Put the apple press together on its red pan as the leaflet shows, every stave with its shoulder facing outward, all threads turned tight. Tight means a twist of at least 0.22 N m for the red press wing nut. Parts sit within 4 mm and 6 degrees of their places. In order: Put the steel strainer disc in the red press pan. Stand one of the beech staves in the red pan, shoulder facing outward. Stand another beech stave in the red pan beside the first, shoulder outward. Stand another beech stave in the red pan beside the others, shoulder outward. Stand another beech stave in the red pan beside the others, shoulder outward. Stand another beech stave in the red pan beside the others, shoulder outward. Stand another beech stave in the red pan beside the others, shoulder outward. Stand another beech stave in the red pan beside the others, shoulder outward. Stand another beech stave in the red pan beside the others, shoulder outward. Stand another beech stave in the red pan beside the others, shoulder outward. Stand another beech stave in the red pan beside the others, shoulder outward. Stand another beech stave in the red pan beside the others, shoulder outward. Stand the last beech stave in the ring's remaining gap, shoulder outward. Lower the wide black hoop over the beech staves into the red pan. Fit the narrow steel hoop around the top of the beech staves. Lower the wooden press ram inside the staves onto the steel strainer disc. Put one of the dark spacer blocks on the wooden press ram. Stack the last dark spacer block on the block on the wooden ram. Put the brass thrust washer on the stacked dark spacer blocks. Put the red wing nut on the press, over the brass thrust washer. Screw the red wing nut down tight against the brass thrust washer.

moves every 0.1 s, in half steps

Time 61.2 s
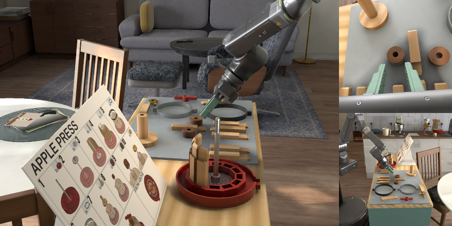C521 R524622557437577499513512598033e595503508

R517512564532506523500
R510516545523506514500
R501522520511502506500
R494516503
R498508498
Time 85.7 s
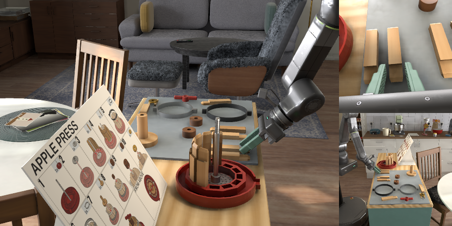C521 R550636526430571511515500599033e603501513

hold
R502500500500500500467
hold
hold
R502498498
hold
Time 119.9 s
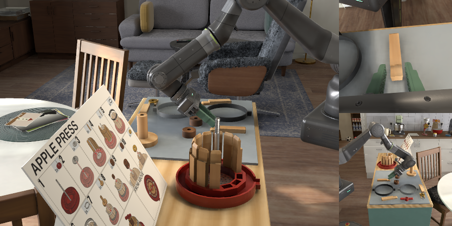C521 R535632564576564490486500401033e556529565

R510524498
R506512501
hold
R502498500
hold
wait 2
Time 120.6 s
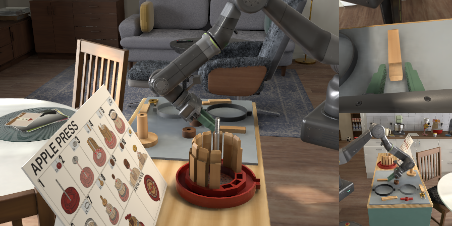C521 R536636564576564490486500401033e555530565

R502498502498500500467
hold
hold
hold
hold
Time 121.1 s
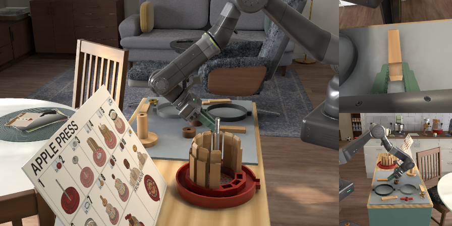C521 R536636564576564489486499401023e555530565

hold
R502492500
R502478500
R504462489505502503500
R507448468511504506500
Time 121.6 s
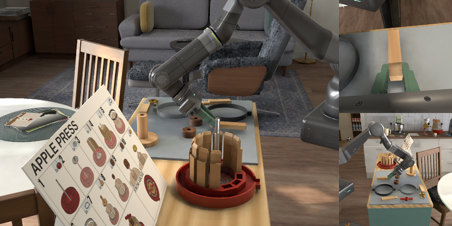C521 R536630563575566490485502401023e557527565

R506442440522506509500
R508444415531510513500
R510448401535512516500
R511450397538512520500
R513452396538512522500
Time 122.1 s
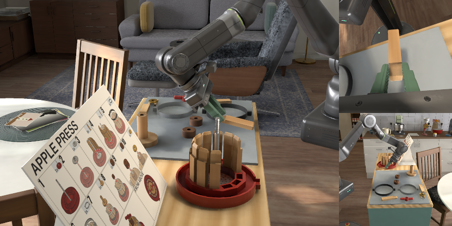C521 R537616538564577505474529408023e571515550

R513452396537512524500
R513454396533512525500
R515454396531512525500
R517454396527512526500
R515454394525512526500
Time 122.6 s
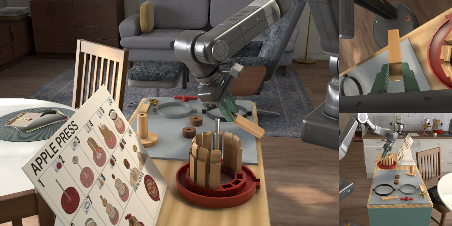C521 R541604509546586524455545423023e586509534

R515458394523512529500
R514464392523514531500
R511470395524514536500
R505480400525516540500
R497490409526516544500
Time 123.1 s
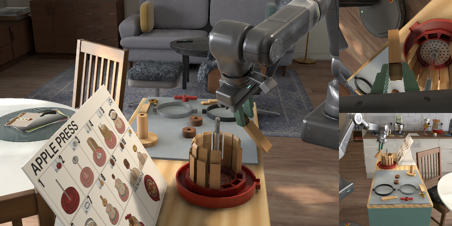C521 R543596481520589540430542442023e596513518

R489498423524516547500
R483506436522516547500
R479510447520516547500
R474514456519514550500
R471516462517512552500
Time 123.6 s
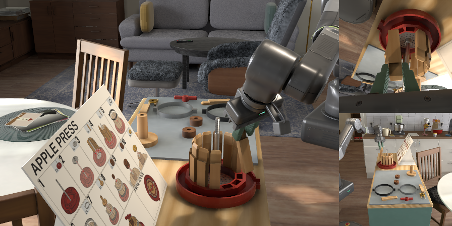C521 R537598464488581557410515460023e601527502

R472520478513508542500
R476528500509506527500
R481530517504502513500
R488528524501500506500
R493518519
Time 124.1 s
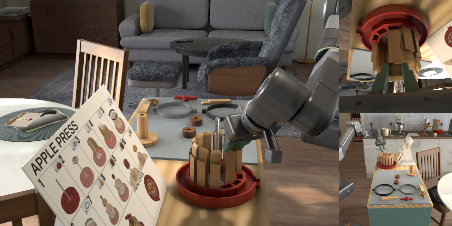C521 R532605465475574562407500463023e601533497

R498506511
hold
hold
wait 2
R499500504
hold
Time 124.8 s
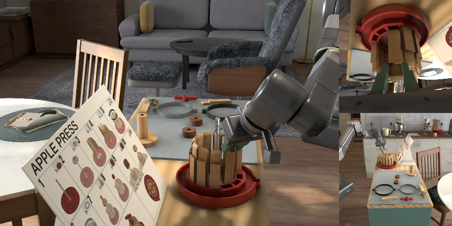C521 R532606466475575562407500463023e601533498

hold
hold
R500500502
R500506502
R500510502
R500510502
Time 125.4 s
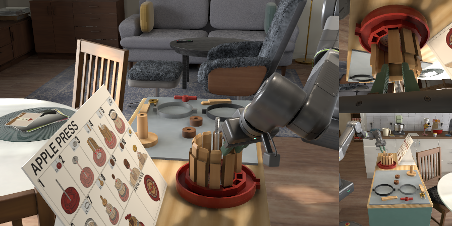C521 R532608466475575562407500463023e601534497

R500508502
R501510504
R501510504
R501510504
R500510502
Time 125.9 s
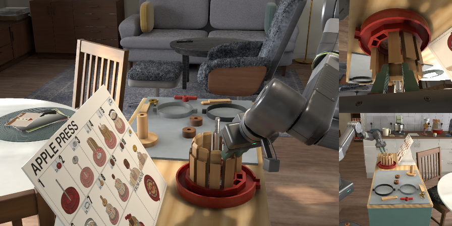C521 R532610466476575562407500463023e600535497

R498512502
R498512502
R501510504
R501506504
hold
hold
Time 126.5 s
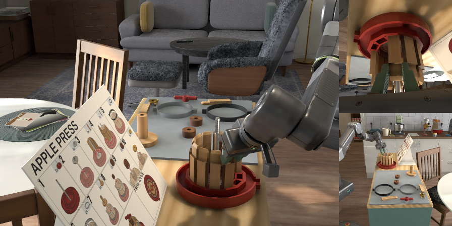C521 R532613466475575562407500463023e600536496

R499500504500500500510
hold
hold
R500500502
hold
hold
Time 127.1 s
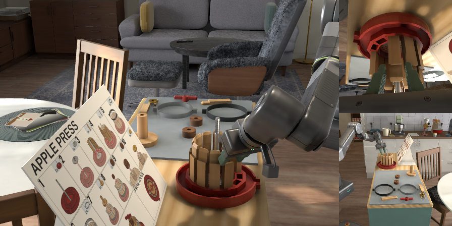C521 R532613466475575562407500463033e600536496

R502496502
R505486493
R503474483
R495460481496500501500
R480452489492502501500
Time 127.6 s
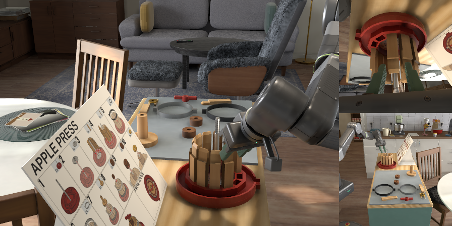C521 R531607462475576561407499463033e601537496

R452446514490504504500
R428452541488504504500
R419464562490506502500
R424478578494510501500
R429492587498512500500
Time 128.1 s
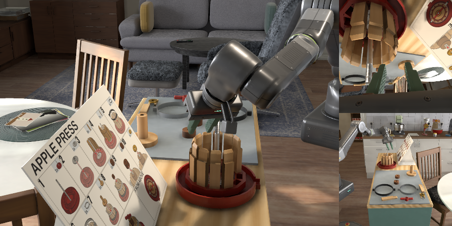C521 R513597476478580556405494470033e592532504

R439502593502512498500
R446508600503512495500
R453510603503512495500
R459512604504512497500
R463516606503512495500
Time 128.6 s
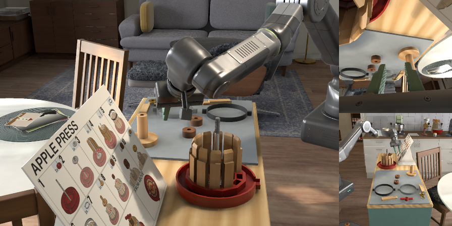C521 R499600503488579561402499481033e580530516

R465518605503512495500
R467518607503512495500
R471516606503512495500
R472514608504512497500
R471514606502510498500
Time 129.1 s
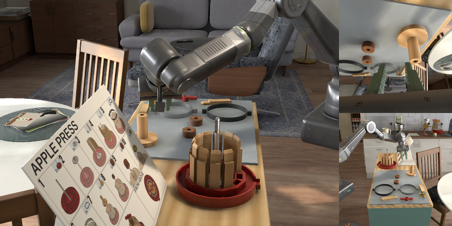C521 R490605532498577563400503493033e571529528

R471514606502508498500
R469514607500508500500
R469514607500510502500
R471514606498508502500
R471516606498508502500
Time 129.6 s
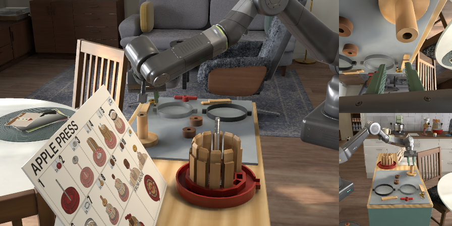C521 R481610560503578563400503501033e563529543

R473518606499508504500
R473522606499508504500
R477524605499508504500
R478532601499508504500
R485542590498508502500
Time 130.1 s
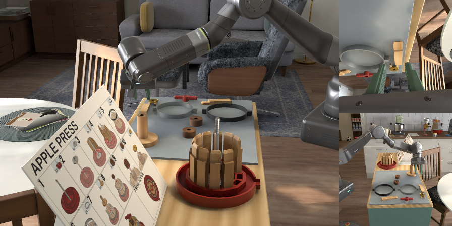C521 R474618589506579561400501509033e555533557

R490548575500506502500
R497542545
R503532520
R505514505
R502504502
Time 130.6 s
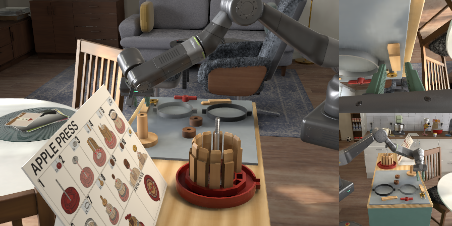C521 R473627597507579561401500511033e551539563

hold
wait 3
R504496499
R506496499
hold
hold
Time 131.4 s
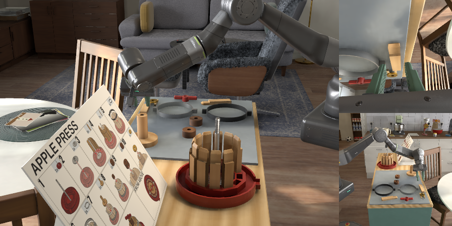C521 R473626597506579561401500510033e551538563

R502500500
R502508502
R503518504500502500500
R505530507
R504534510
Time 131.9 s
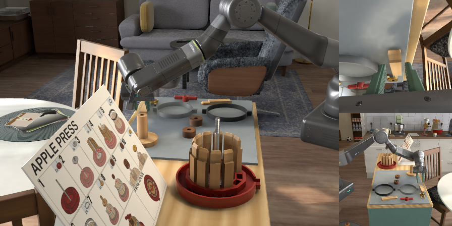C521 R474632598507579561401500511033e550541563

R503530508
R503524506
R505512503
hold
hold
hold
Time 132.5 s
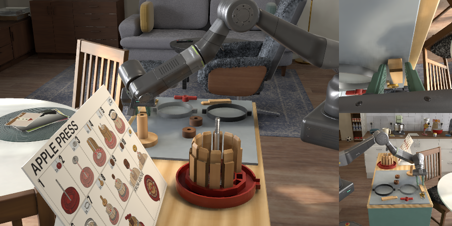C521 R474636599507579561401500511033e549544564

R502498500498500500467
hold
hold
hold
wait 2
R502496500
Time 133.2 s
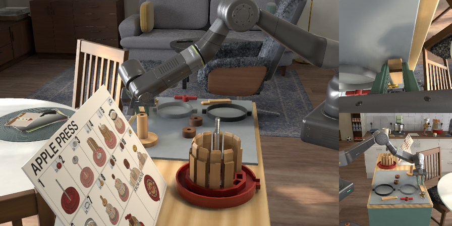C521 R474636599507579561401500511023e549543564

R502482500
R505466495500502502500
R516452475499510508500
R530444450498518514500
R546444423498528523500
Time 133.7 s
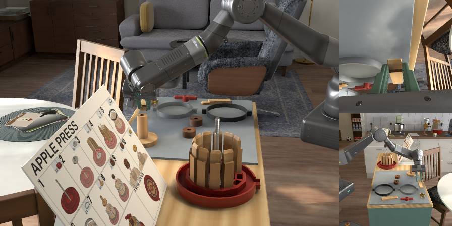C521 R476627593506580560402494518023e553536561

R557450405499536529500
R564458398499540533500
R569464395500542535500
R571468395500542536500
R570470397502542536500
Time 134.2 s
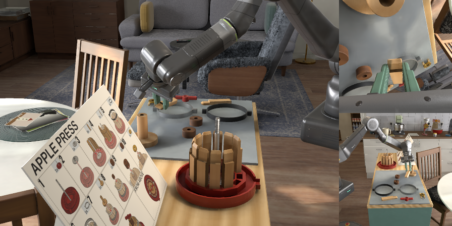C521 R493616566502581558421466551023e568519548

R570470397500538536500
R570472397498536537500
R572470397496532535500
R572472397495530533500
R572472399495528531500
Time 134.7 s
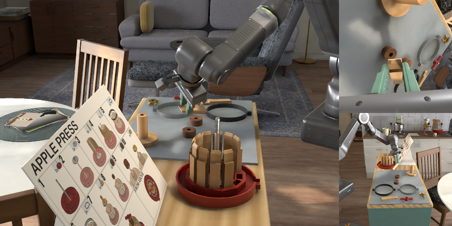C521 R512609538493582557457446572023e585509536

R572472399493526532500
R574474400491526532500
R577474402489526532500
R575476402490528534500
R573476403490528536500
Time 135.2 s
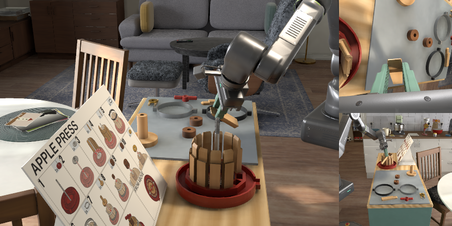C521 R532602510481582554494444583023e602503527

R567480404489530540500
R557484407487530545500
R545488415486530547500
R529494422486528549500
R514498429484526551500
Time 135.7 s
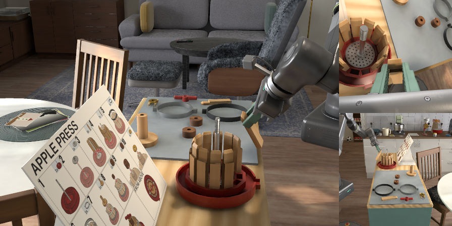C521 R546598485462576553538461584023e614504516

R501502433484522551500
R489506437482520552500
R482512444482516552500
R476520466486510539500
R472526489492504524500
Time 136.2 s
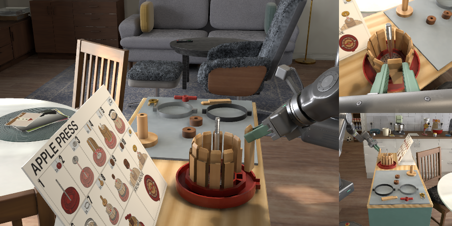C521 R543601469440561551562495578023e617514505

R473528507496502511500
R480526514
R490514512
R495504507
hold
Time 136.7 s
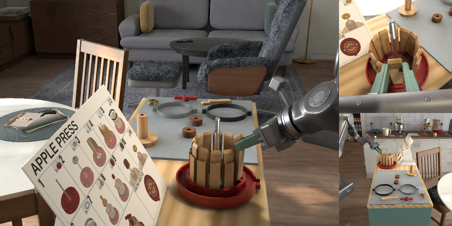C521 R539606471437559551563500578023e614517503

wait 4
R499500504
hold
R499500504
R499498504
hold
R500500502
R500506502
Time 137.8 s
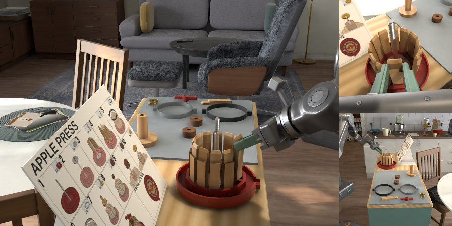C521 R538607471437559551563500578023e613517504

R500510502498500500500
R498510502
R499510504
R499512504
R500512502
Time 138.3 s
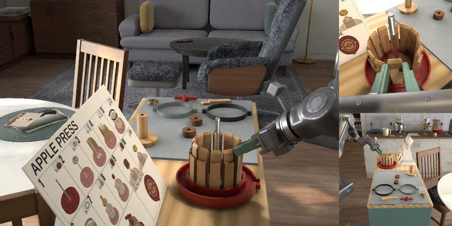C521 R538610471437560550563500578023e613518503

R500510502
R498510502
R499510504
R501510504
R501510504
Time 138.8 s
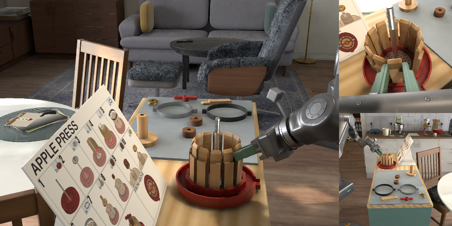C521 R538613471437560550563500578023e612520502

R498508502
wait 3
R501500504500500500510
hold
hold
R498498502
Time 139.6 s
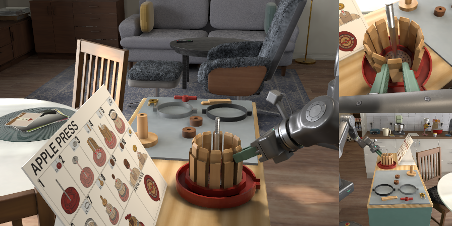C521 R538614471437560550563500578026e612520501

hold
hold
R506494499
R515486491
R523476492500498498500
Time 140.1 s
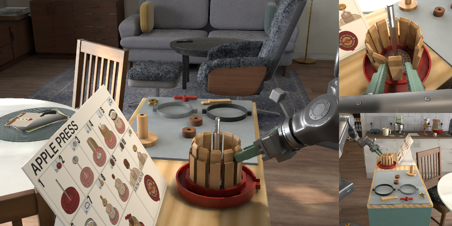C521 R540612470437560550562500578033e613520501

R531466501498498490500
R532458519499498480500
R526458544499498470500
R517466564498498464500
R510474573498498462500
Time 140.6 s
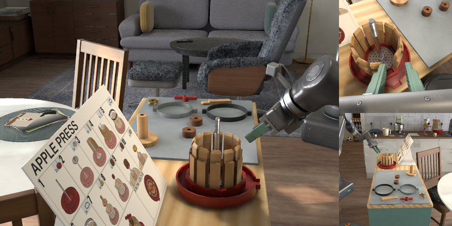C521 R547602479452574548559486580033e617507511

R505482578500498462500
R500490583500498462500
R493496588500496462500
R487500593498496462500
R484506598498498462500
